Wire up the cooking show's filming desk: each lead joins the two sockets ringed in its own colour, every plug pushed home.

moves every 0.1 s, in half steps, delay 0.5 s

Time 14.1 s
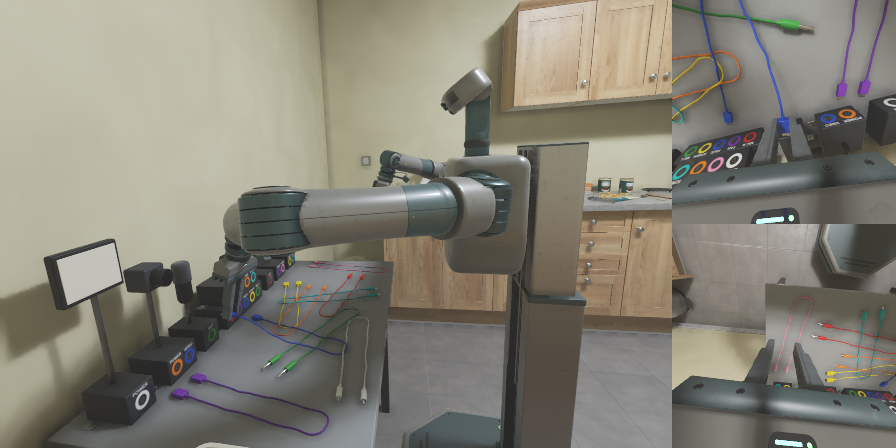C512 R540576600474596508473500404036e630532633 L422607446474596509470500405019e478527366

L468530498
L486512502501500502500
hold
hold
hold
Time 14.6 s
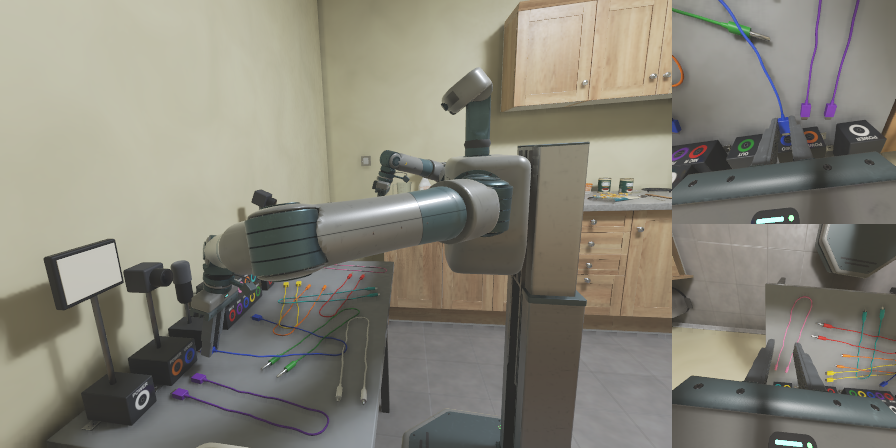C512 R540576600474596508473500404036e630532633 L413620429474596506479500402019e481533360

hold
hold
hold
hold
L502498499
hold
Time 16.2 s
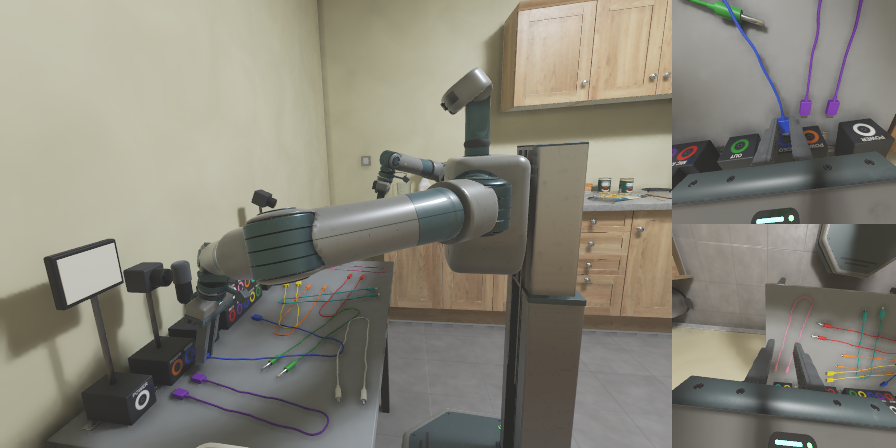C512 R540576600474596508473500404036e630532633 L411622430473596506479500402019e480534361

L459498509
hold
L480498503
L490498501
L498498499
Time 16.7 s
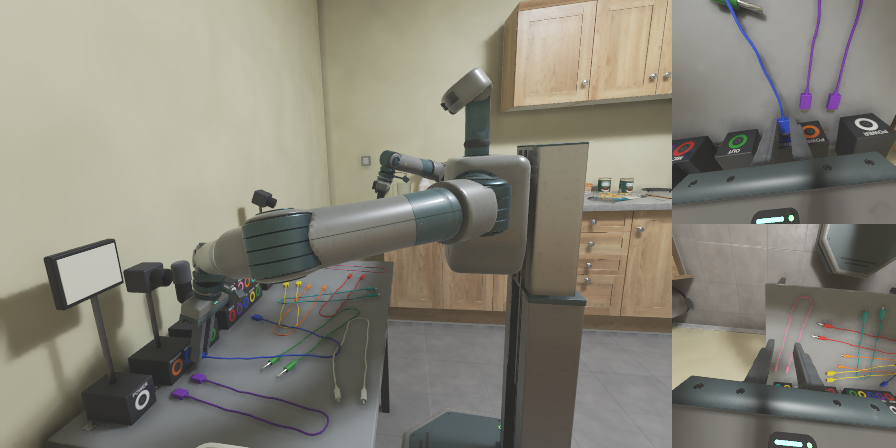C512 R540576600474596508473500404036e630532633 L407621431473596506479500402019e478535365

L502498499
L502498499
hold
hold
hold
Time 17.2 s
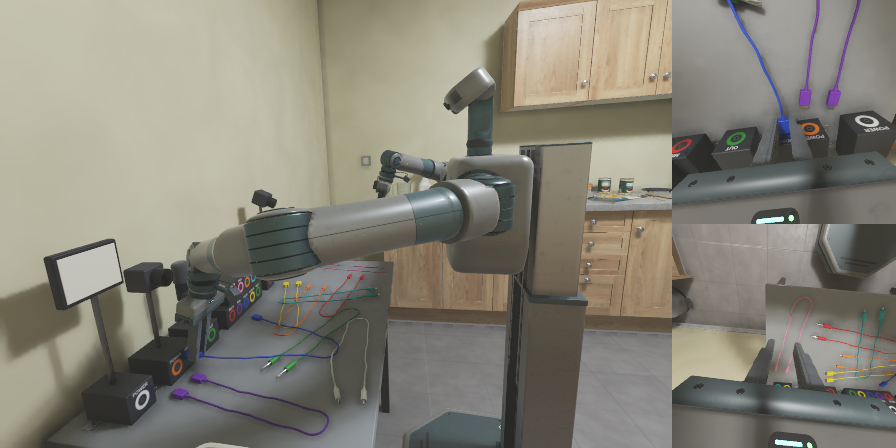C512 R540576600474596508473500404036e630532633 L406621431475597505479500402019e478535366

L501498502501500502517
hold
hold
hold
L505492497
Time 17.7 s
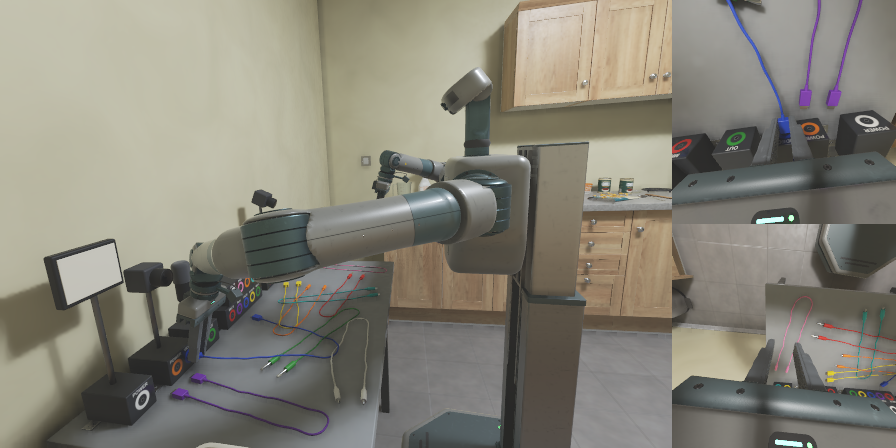C512 R540576600474596508473500404036e630532633 L406622431473596505479500402019e478535365

L513462495
L524424496500502500500
L542384510500508500500e513442478
L558364530500514500500e514430482
L573380572500520500500
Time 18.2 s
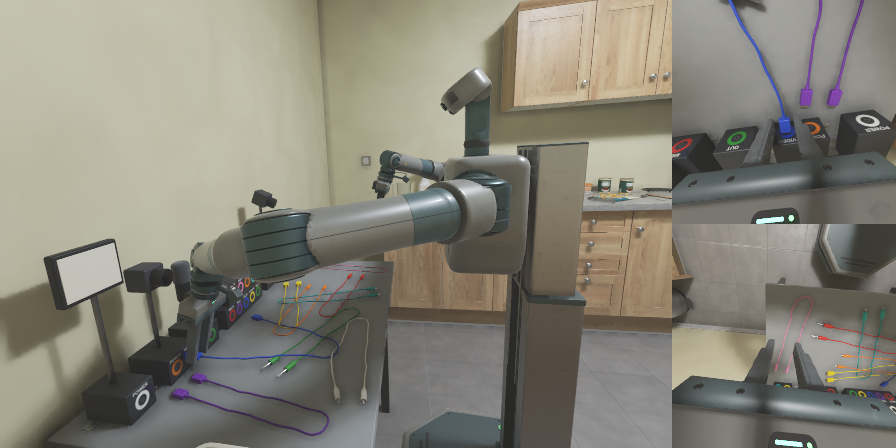C512 R540576600474596508473500404036e630532633 L406621431472596506479500402036e479535365

L581410611499524498500
L583448644499526498500
L581474661499528498500
L581490667499528498500
L578502670501528498500e456492617
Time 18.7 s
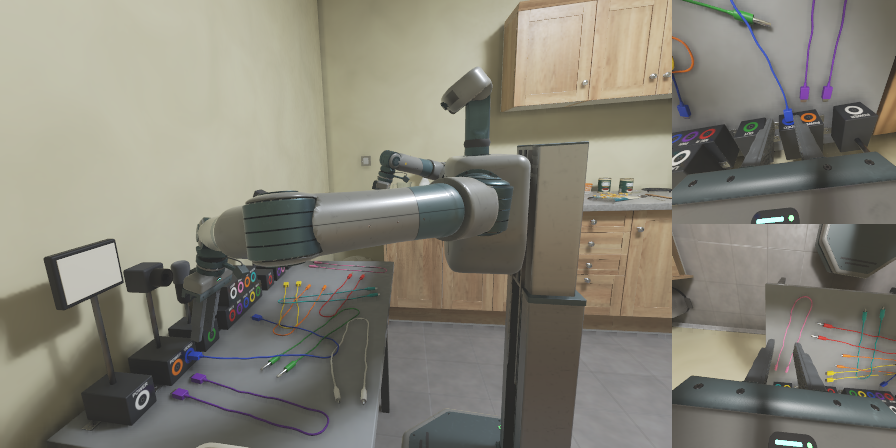C512 R540576600474596508473500404036e630532633 L414602435472596507474500404036e481525361

L568526664501526498500
L554554649502524499500
L531576612500518500500
L511580572
L498558533
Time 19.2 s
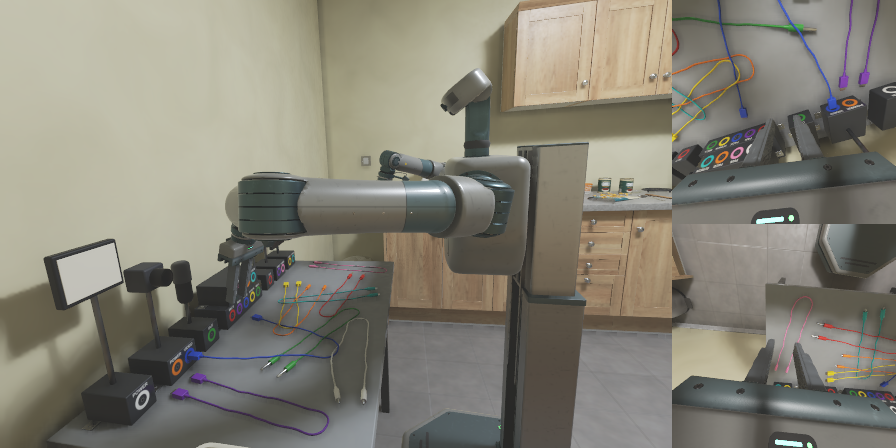C512 R540576600474596508473500404036e630532633 L427596461474596511459499409036e476521373

L497532511502502499500
hold
L502502499
hold
hold
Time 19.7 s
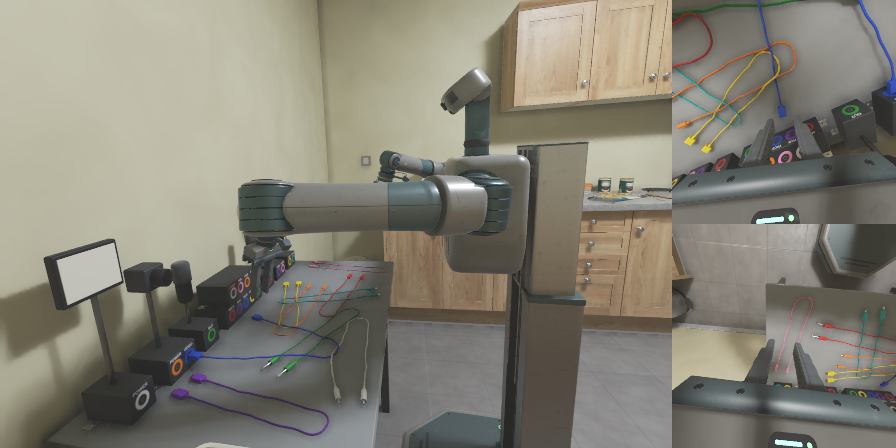C512 R540576600474596508473500404036e630532633 L435608486477596514447499415036e469527395

hold
hold
L501498496
hold
L501498496
hold
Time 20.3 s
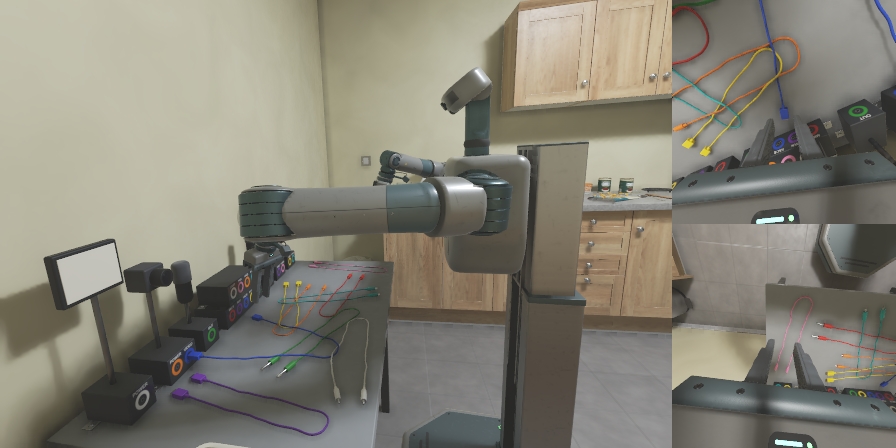C512 R540576600474596508473500404036e630532633 L435610487477596515447500415036e468528395

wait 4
L495526503501498502500
L489552507501496502500
L484574510
L482576511500496500500
L484568510
L489554507
L493540504
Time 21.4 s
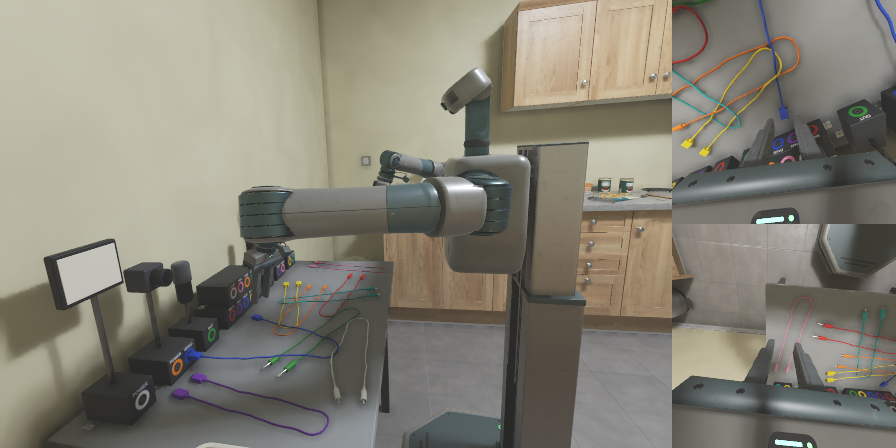C512 R540576600474596508473500404036e630532633 L434613487476596514447500415036e468530396

L494526502
L498516501
hold
hold
hold
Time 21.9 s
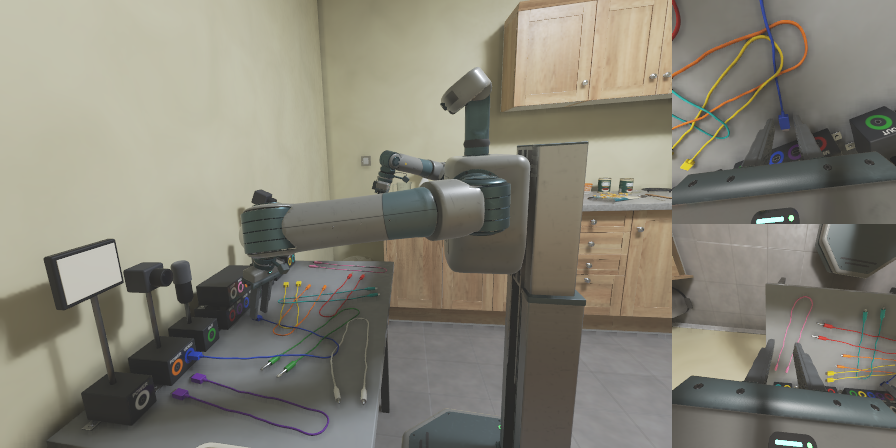C512 R540576600474596508473500404036e630532633 L431626489476596514449500414036e468538400

hold
L501498498500500500464
hold
hold
hold
hold
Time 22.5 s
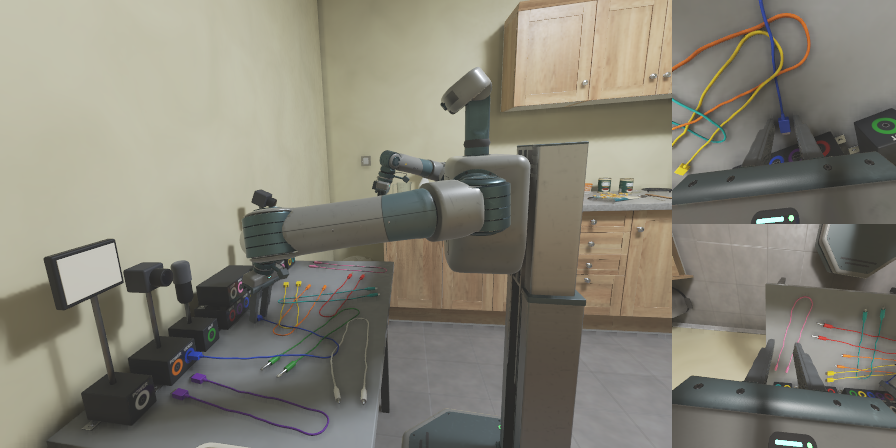C512 R540576600474596508473500404036e630532633 L430628490476596514449500414036e468539401

hold
L501480498
L502450499
L507418511502486499500e496452509
L518400530500464500500e496438540
L522426554500450500500
L515482575500446500500
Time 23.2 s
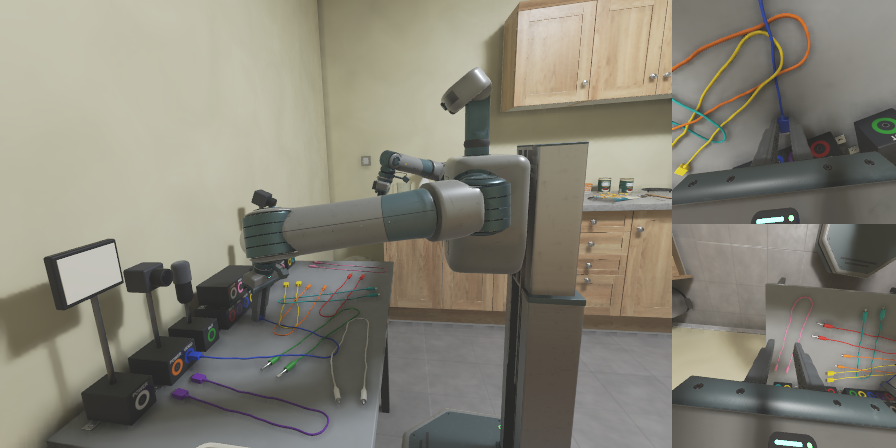C512 R540576600474596508473500404036e630532633 L430628489476596514449500414019e468539401

L492528572500458500500
L469548554
L460540529501488502500
L470522510
hold
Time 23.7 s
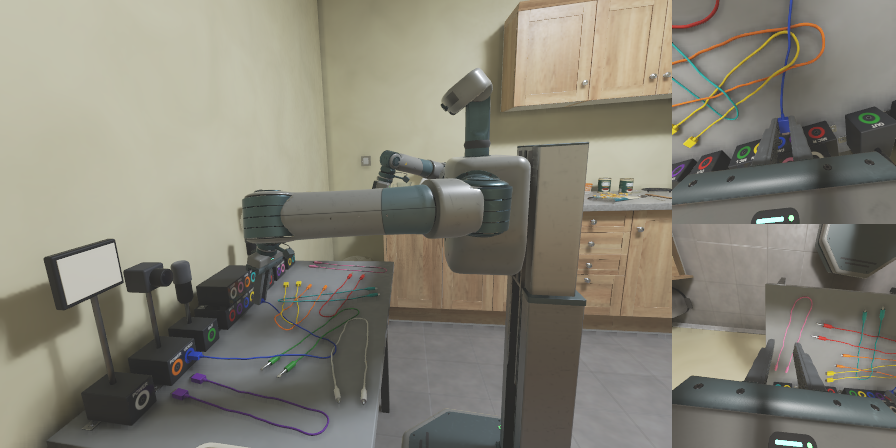C512 R540576600474596508473500404036e630533633 L433614496474596509468500405019e467531409

hold
hold
hold
hold
hold
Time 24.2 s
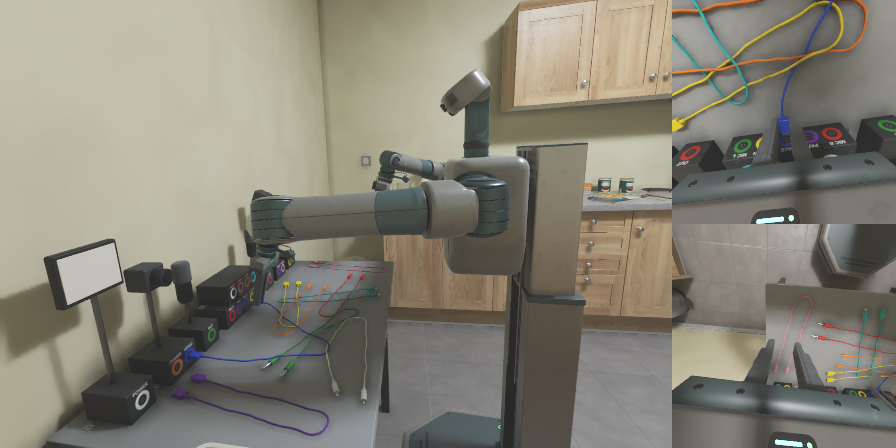C512 R540576600474596508473500404036e630532633 L427621503473596506479500402019e467536419

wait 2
L492498502501500502500
L485498504503500505500
L477498506
L474498505
L464498505
L456498507
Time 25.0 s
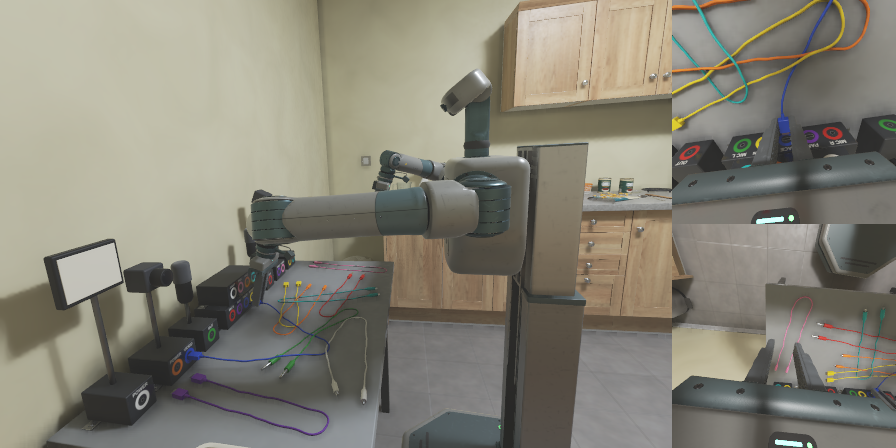C512 R540576600474596508473500404036e630532633 L427621504473596506479500402019e467536420

L459498509
L467498507
L480498503
L490498501502500508500
L496498499
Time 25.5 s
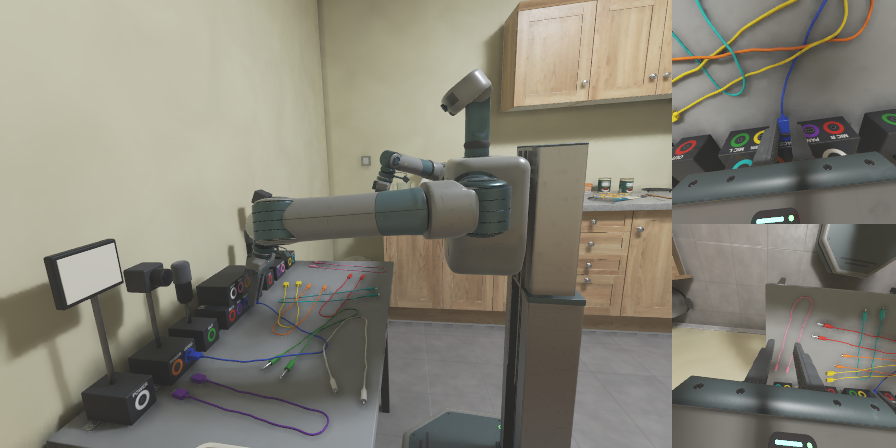C512 R540576600474596508473500404036e630532633 L423621505472596506479500402019e467537422

L501498498
hold
hold
hold
hold
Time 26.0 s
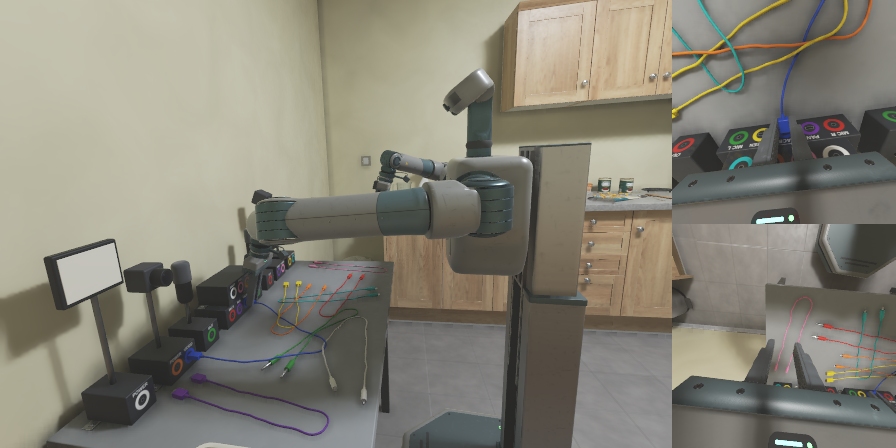C512 R540576600474596508473500404036e630532633 L422621505473596506479500402019e467537423

hold
hold
hold
R498494501500504500500
R492492502502508499500
R487488505502512499500
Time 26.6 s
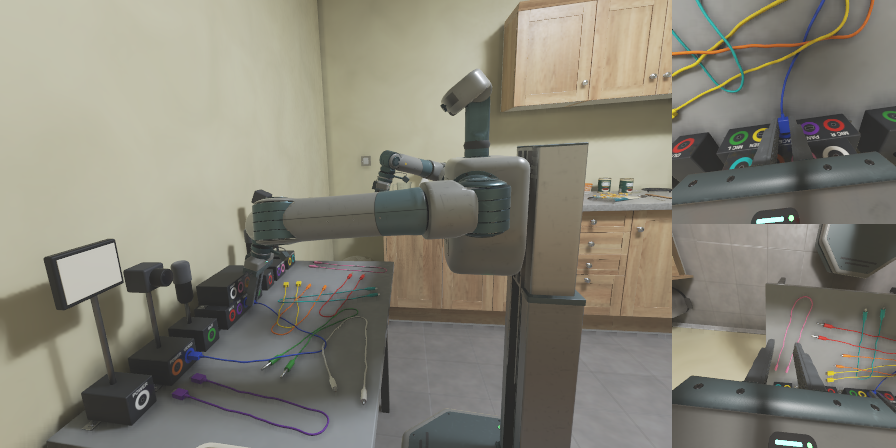C512 R540576600474596508473500404036e630532633 L422621505471595506479500402019e467537422

R481484507503518497500
R473480509503522497500
R465476509505528497500
R456474505505530497500
R449472501506534498500e420434502
R439472497506536498500e405438500
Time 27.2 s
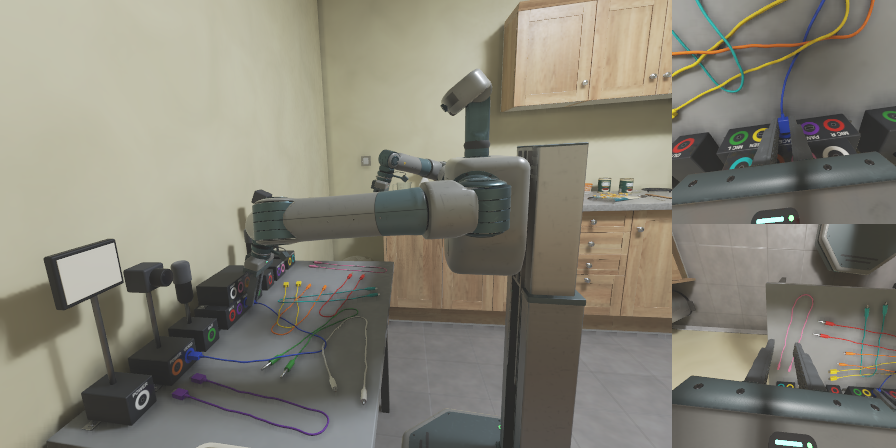C512 R538575601475596510468501405036e628530634 L422621505471595506479500402019e467537421

R433472489506540500500
R423476481507542502500
R415476468505542505500e374444484
R408480458505542505500e364452478
R405486446504542507500e358458469
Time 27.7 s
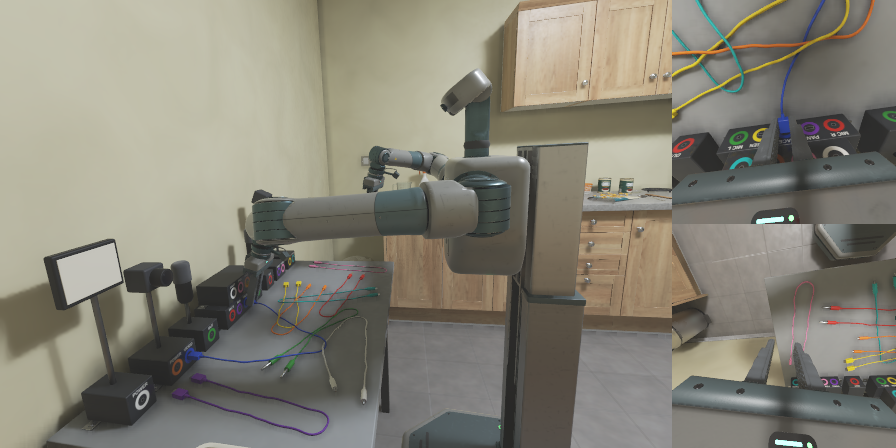C512 R530570602480596518449505414036e615517634 L422621505471595506479500402019e467536421

R402494435504542507500e352466462
R403500422503540510500e352474454
R404506411501540510500e352486450
R408512402499538511500e355496443
R412518395497538511500e358506438
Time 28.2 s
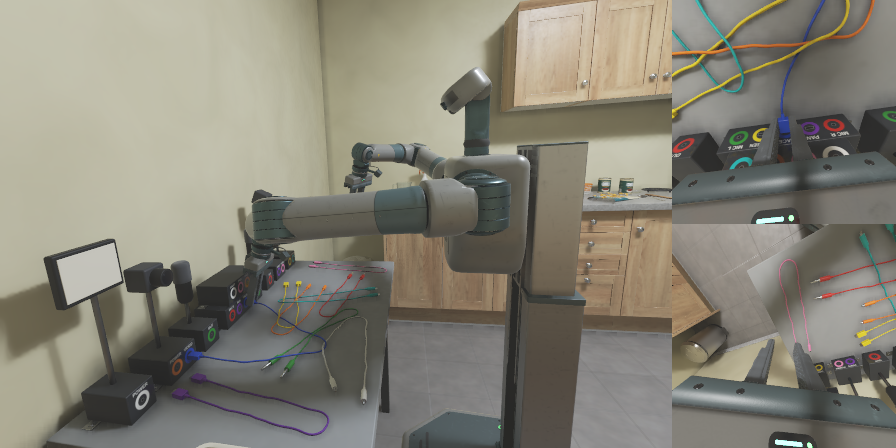C512 R513566597485595526427507432036e591506631 L422621505471595506479500402019e467536421

R419524389495534512500e365514434
R426528385493532512500e375520432
R437530384492530510500e385526431
R446530388492528508500e395530432
R454528394492526508500e407532436
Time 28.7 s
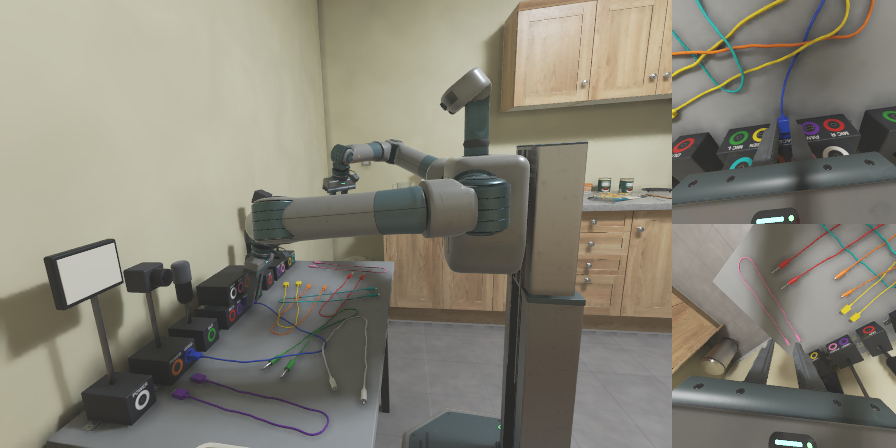C512 R494568581487594531411503454036e562503621 L422621505471595506479500402019e467536422

R462528402491524506500e421532442
R471526413493520506500e432530447
R478522425493516504500e445528455
R484516440495512503500e457524464
R490512455497510503500
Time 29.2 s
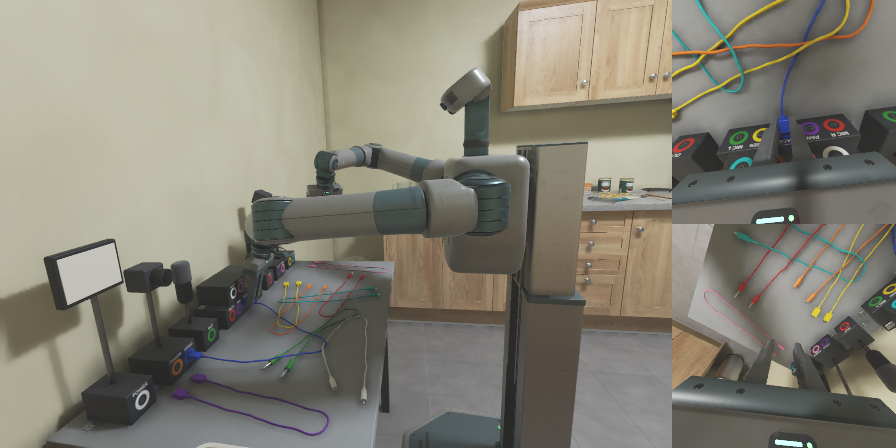C512 R482574559488595529404496474036e540507608 L422621505471595506479500402019e467536422

R497506472
hold
R500500494
hold
hold
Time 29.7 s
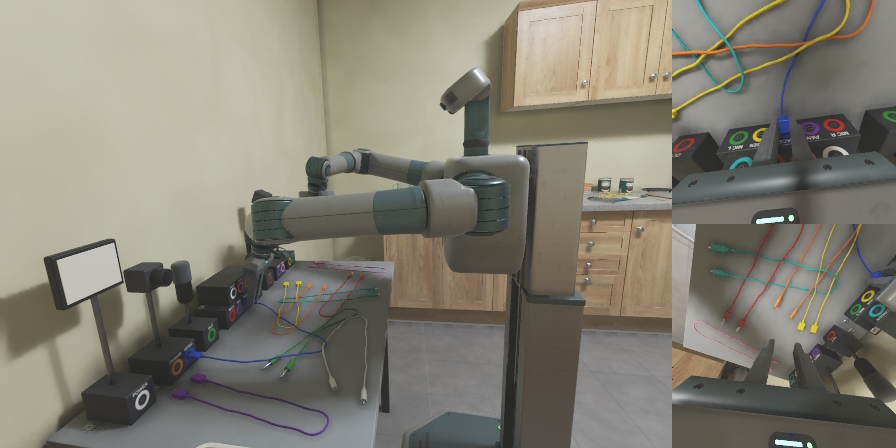C512 R477578546488596527401492485036e529511599 L422621505471595507479500402019e467536422

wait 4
R502498501
hold
hold
hold
L502498499500500500512
hold
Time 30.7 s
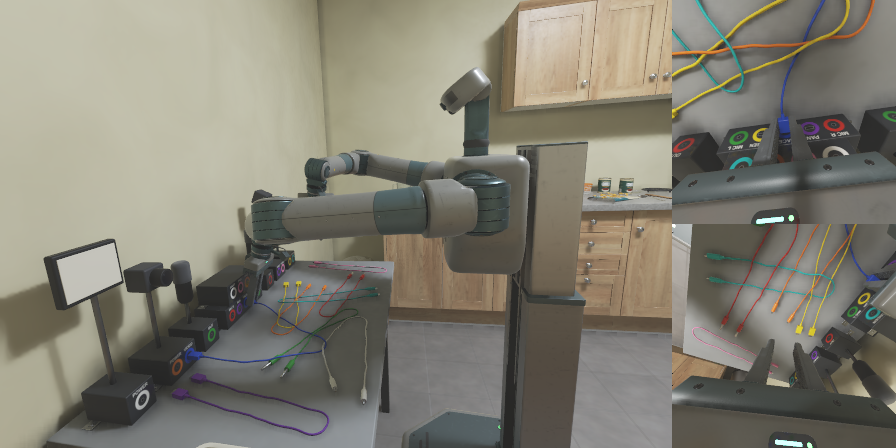C512 R476579544488596527401492487036e528512598 L422621505471595507479500402019e467536421

L504496499
L512472497
L521436492
L536396480
L554366461
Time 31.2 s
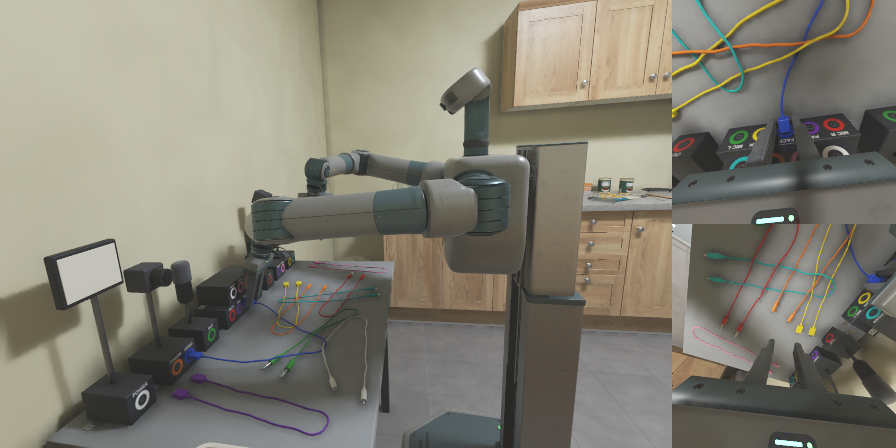C512 R476579544488596527401492487036e528512598 L422621505471595507479500402031e467536422

L566366429500502500500
R501498498 L575384393
R482514501 L577414362499502498500
R452538504 L578440341
R416568512 L578458331499504496500
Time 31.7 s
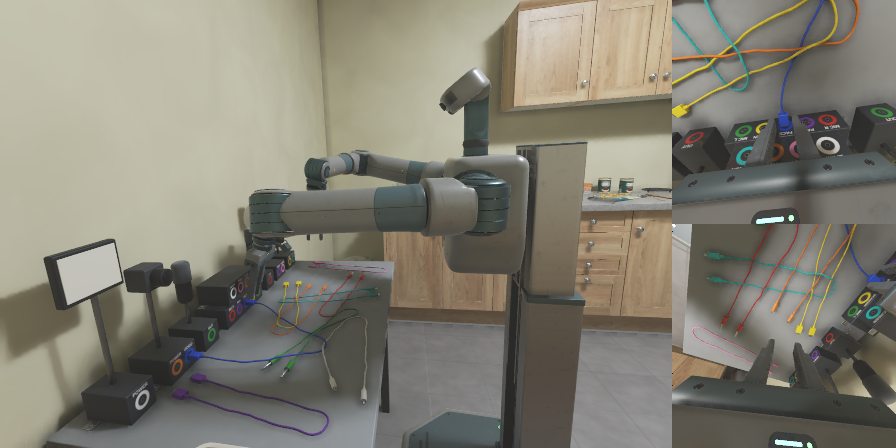C512 R476579544488596527401492487036e528512599 L426609503470595507479500402031e467528417

R387590517498500501500 L579468326
R373606521 L579470326e561484331
R370616526498500501500 L578470324497502497500
R393612526 L578470324497502497500
R422600525501500502500 L578470324
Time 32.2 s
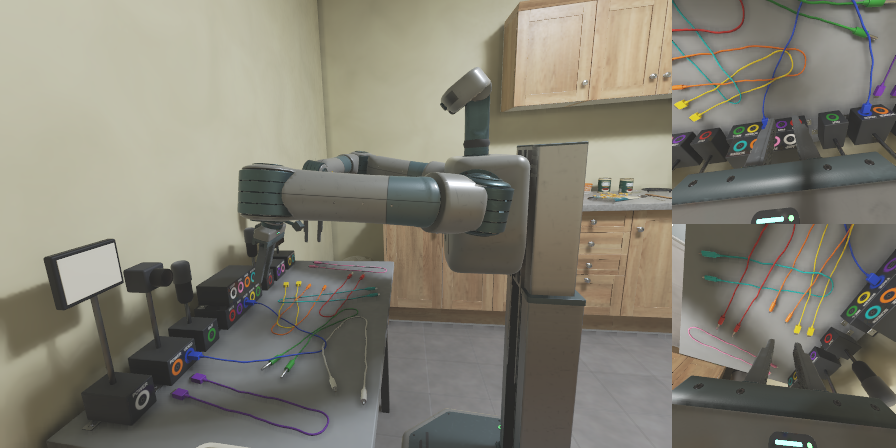C512 R473582544488596527401492487036e528513598 L439592482470595508478501403031e469518396

R453572518 L579470326499504496500
L580470326
R491516506 L580470326
L580470326497502497500
L577470329497502497500
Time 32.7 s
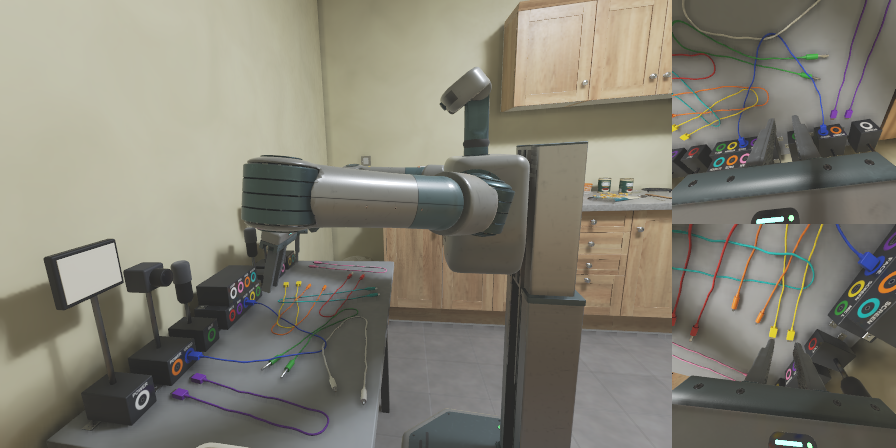C512 R448604549490596526401493487036e518528589 L454586445471595508475501403031e485516356

L578472331
L568474350
L558480375
L542486415
hold
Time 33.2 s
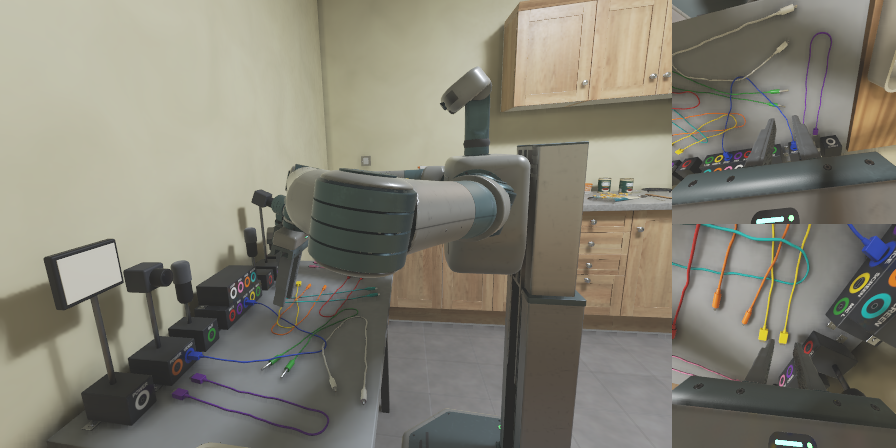C512 R445610550489596526401492487036e517532587 L469580411472596508474501404031e514522325

L511496480
hold
hold
hold
hold
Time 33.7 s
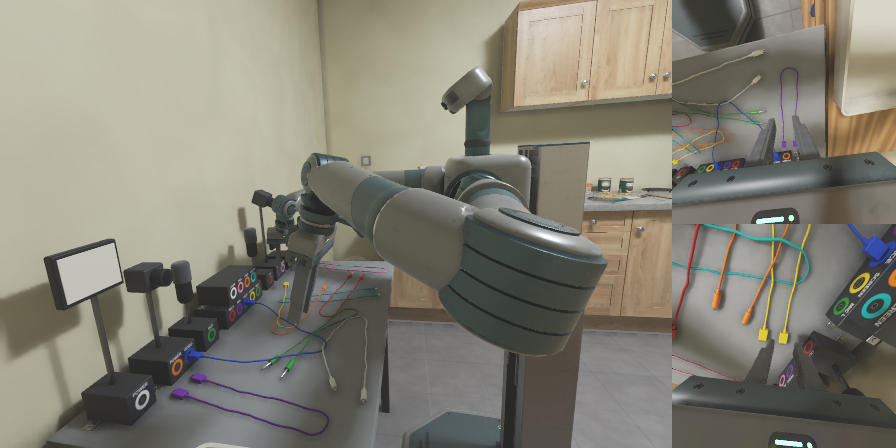C512 R445609550489596526401492487036e517532587 L479577389473596508473501404031e539531312

L502498501500502500500
hold
R503498503
L502498501500500500500
hold
hold
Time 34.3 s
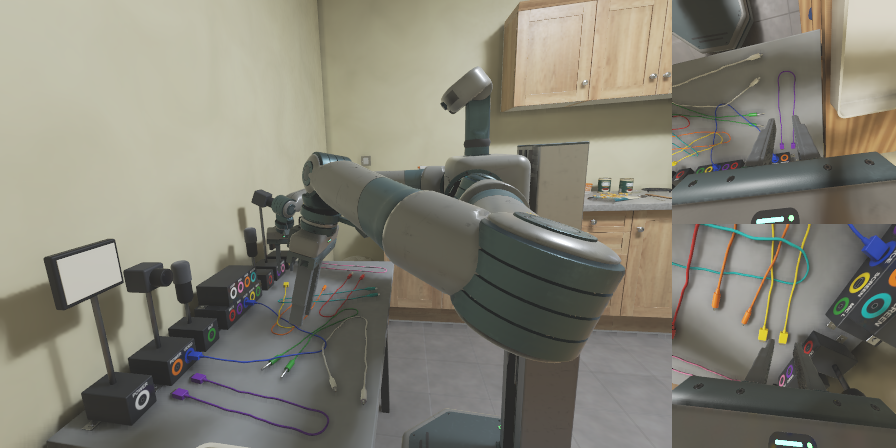C512 R445610550489596526401492487036e517532587 L479577388474596508473500404031e539531312

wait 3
R501526510
R496552518502498501500
R494574524
R492576525
R495568520
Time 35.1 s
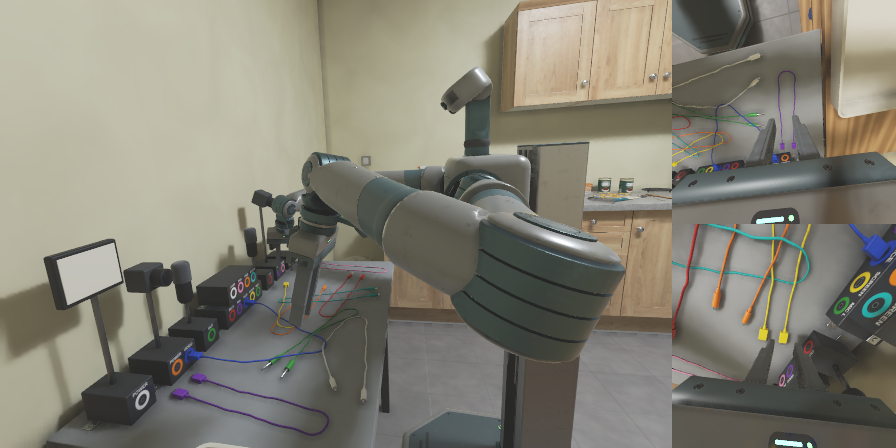C512 R445610550489596526401492487036e517532588 L479577388474596508473501404031e539531312

R496554516
R499540511
R498526509
R500516506
hold
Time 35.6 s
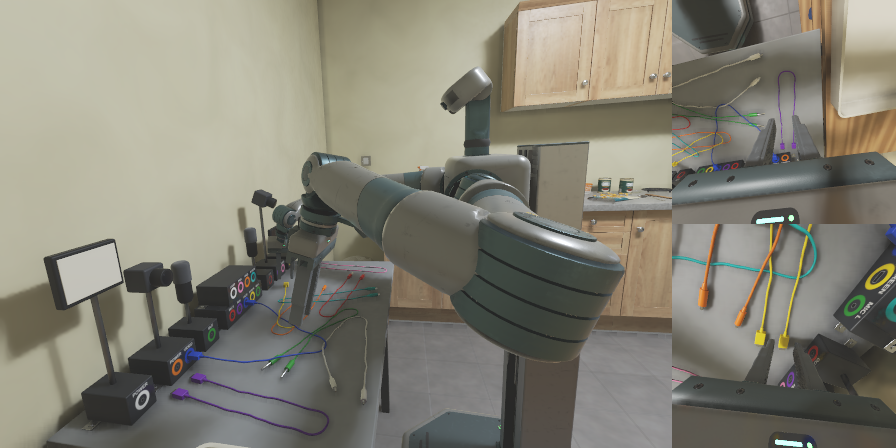C512 R444620554488596527401492486036e517537588 L479577388474596508473501404031e539531312

hold
hold
hold
R502498501500500500464
hold
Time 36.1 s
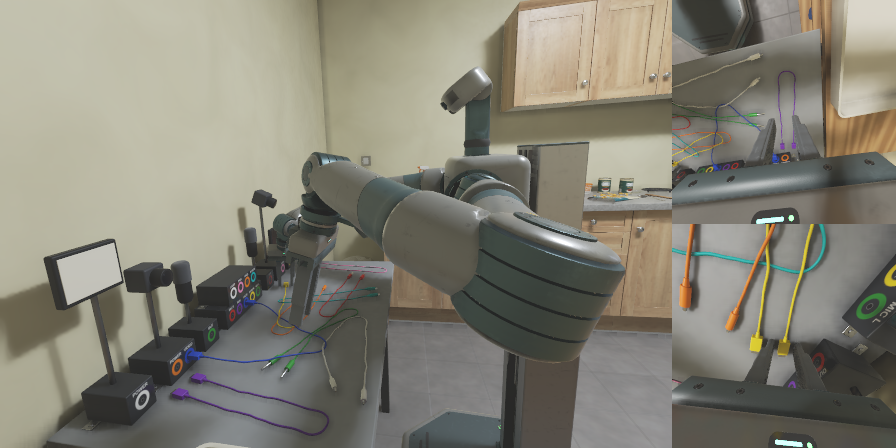C512 R443627556488596527401492486036e518542587 L479577388474596508473501404031e539531312

hold
hold
hold
R502496499
R512482499
R530456494
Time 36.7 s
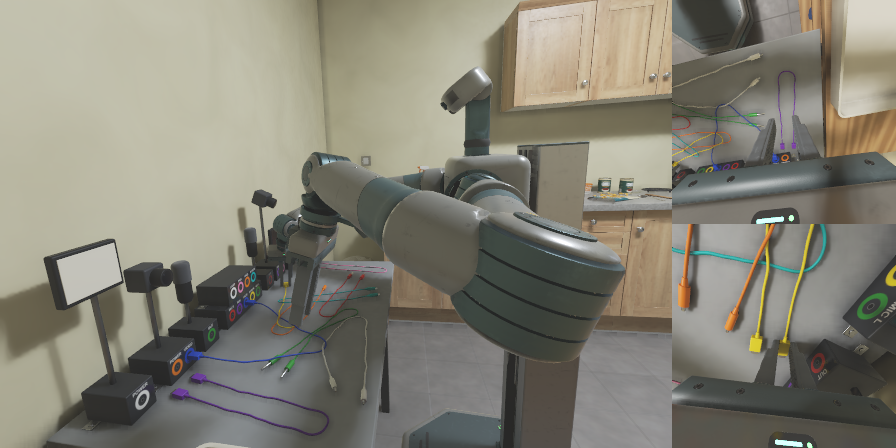C512 R443628556488596527401492486019e518542587 L479577388474596508473501404031e539531312

R548426485500492500500
R563398473499480498500 L504496501
R558396454499458496500
R540414434500434494500
R514444418502414493500
R489472410504404493500
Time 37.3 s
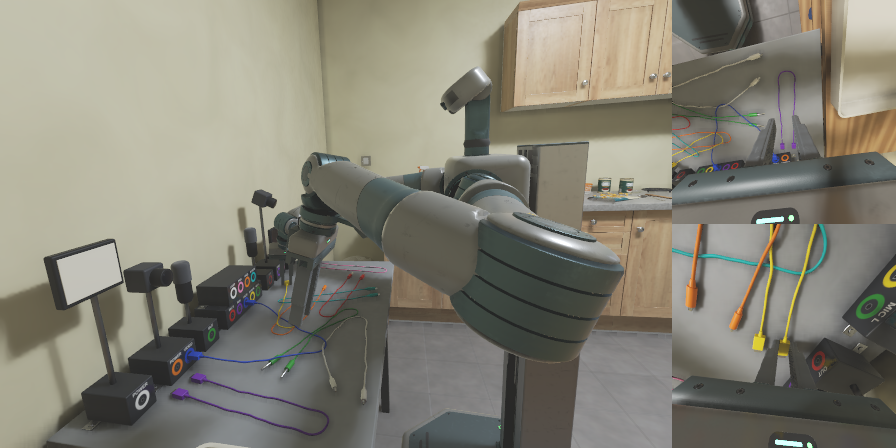C512 R446623555488596527401491485019e519539590 L479577388474596508473501404031e539531312

R474494408505398495500e477486467
R465506408505396495500e473496461
R459514405505398497500
R455520400505400497500
R443532399504418499500
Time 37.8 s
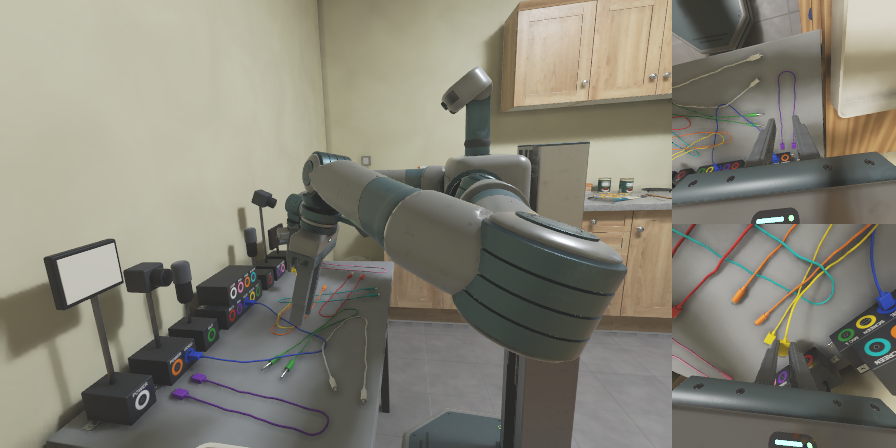C512 R452608543481596521416495446019e520530592 L479577388474596508473501404031e539531312

R428548405502446499500
R419558426
R423556458501490502500
R439542487
R464524503
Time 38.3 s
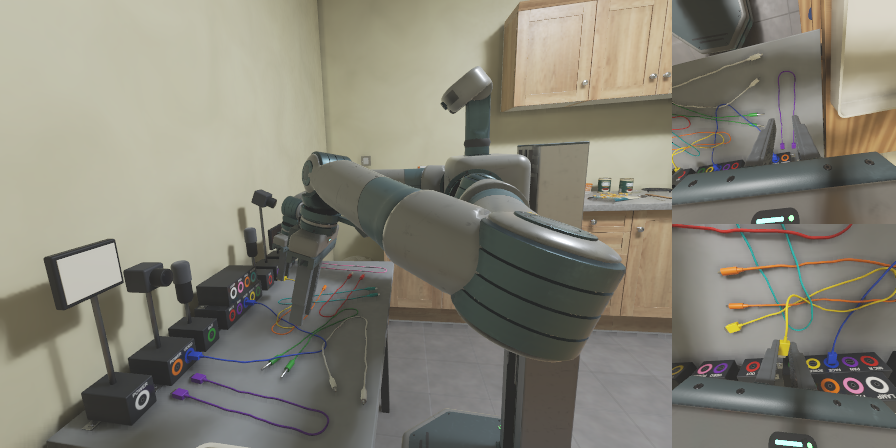C512 R444611524474596509467500406019e514530583 L479577388474596508473500404031e539531312

hold
hold
hold
hold
hold
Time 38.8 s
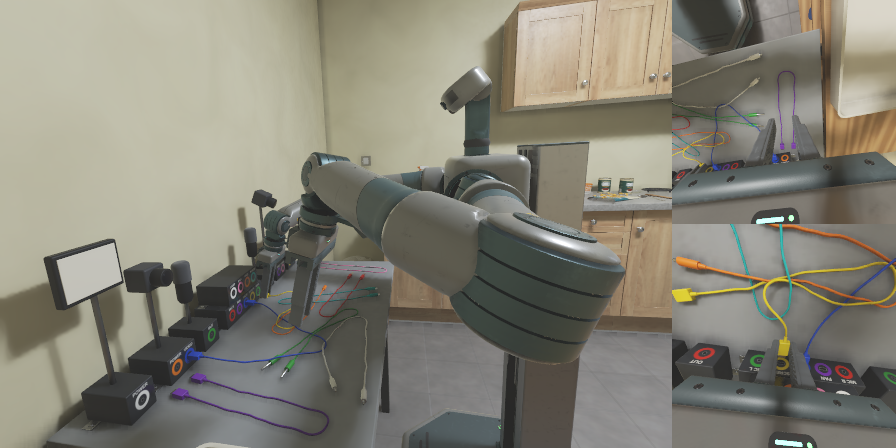C512 R430621515473596506479500402019e508538569 L479577388474596508473501404031e539531312

hold
hold
R494498502
R485498504501498502500
R478498504
R474498505
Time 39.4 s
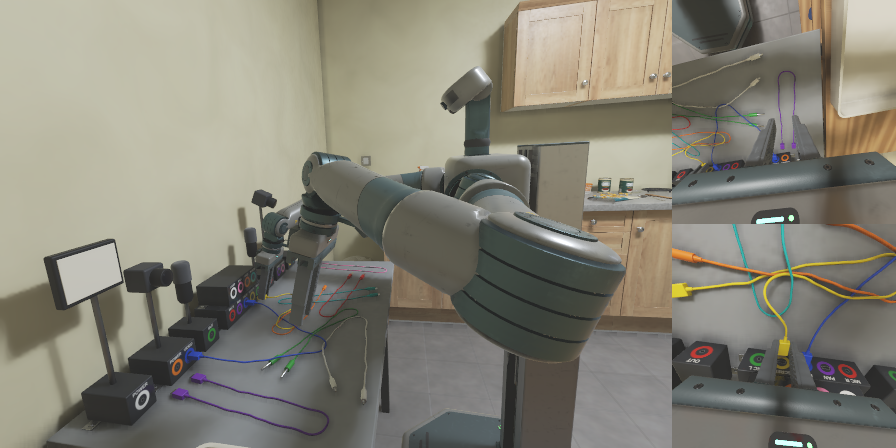C512 R429621515473596506479500402019e508538569 L479577388474596508473501404031e539531312

R465496509
R457496511
R460498513
R462500512
R470500510
R480500509501500512500
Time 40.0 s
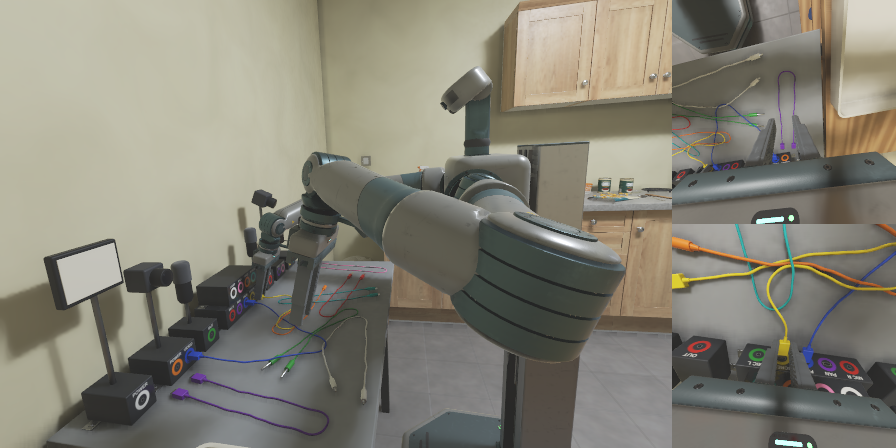C512 R426621515473596506479501402019e507539567 L479576388474596508473501404031e539531312

R487500507
R491500504
R491500504
hold
hold
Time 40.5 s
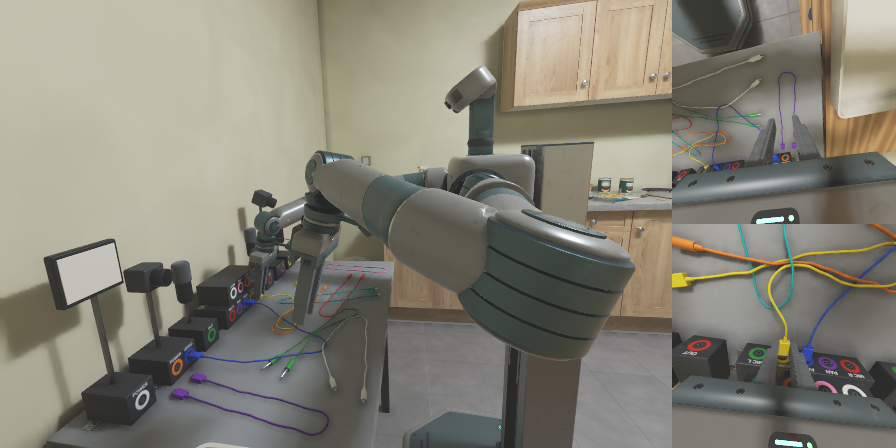C512 R426621515477597506479501402019e506540564 L480576388474596508473501404031e539531312

hold
hold
R510498499
R526498497
R530498496
